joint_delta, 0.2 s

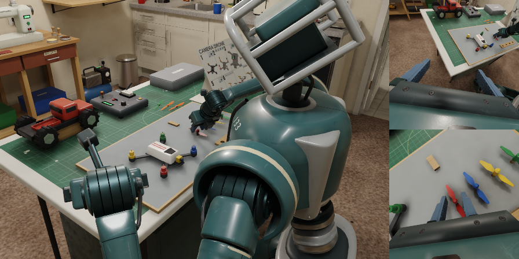R joints 74 78 -91 128 -140 78 93, 431 -379 44, 49 -33 -81, -56 -83 0, 34. L joints -8 57 58 143 -72 90 -2, 303 282 268, 59 -56 -58, -69 -72 -1, 110. Torso joints 325. Base. Camera -73 654 674, 39 -78 -48, -89 -45 1

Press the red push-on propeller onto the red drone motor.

R499500500499499499500468 B500500500
